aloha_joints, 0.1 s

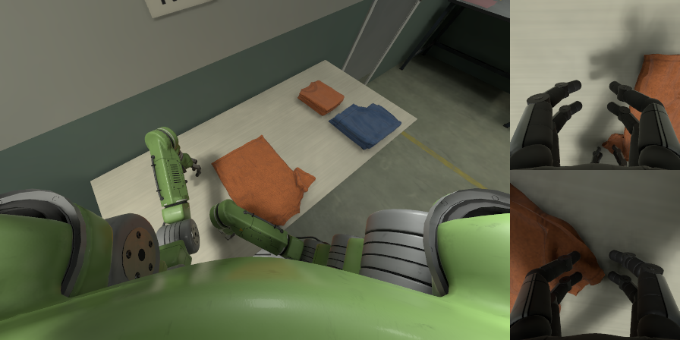R joints -66 -4 0 110 129 134 57, 216 89 25, 2 -1 -100, -74 67 -2, 42, tips 18 -29 147, 18 29 147, -18 28 147, -18 -29 147. L joints 16 -22 55 77 124 143 -128, 426 298 110, 0 0 -100, 56 -83 0, 40, tips 18 28 147, 18 -28 147, -18 -28 147, -18 28 147. Torso joints 780. Base. Head 0 63. Camera 95 1 807, 45 0 -89, 0 -100 0
[0.283, -0.379, 0.960, 1.345, 2.166, 2.492, -2.233, 0.32, 0.018, 0.028, 0.147, 0.018, -0.028, 0.147, -0.018, -0.028, 0.147, -0.018, 0.028, 0.147, -1.147, -0.064, -0.004, 1.913, 2.250, 2.343, 1.003, 0.33, 0.018, -0.029, 0.147, 0.018, 0.029, 0.147, -0.018, 0.028, 0.147, -0.018, -0.029, 0.147, 0.780, 0.000, 0.000, 0.000, -0.001, 1.098]

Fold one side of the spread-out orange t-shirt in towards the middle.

[0.283, -0.379, 0.960, 1.345, 2.166, 2.492, -2.233, 0.32, 0.018, 0.028, 0.147, 0.018, -0.028, 0.147, -0.018, -0.028, 0.147, -0.018, 0.028, 0.147, -1.157, -0.058, -0.009, 1.899, 2.239, 2.337, 1.014, 0.33, 0.018, -0.029, 0.147, 0.018, 0.029, 0.147, -0.018, 0.029, 0.147, -0.018, -0.029, 0.147, 0.780, 0.000, 0.000, 0.000, -0.001, 1.098]
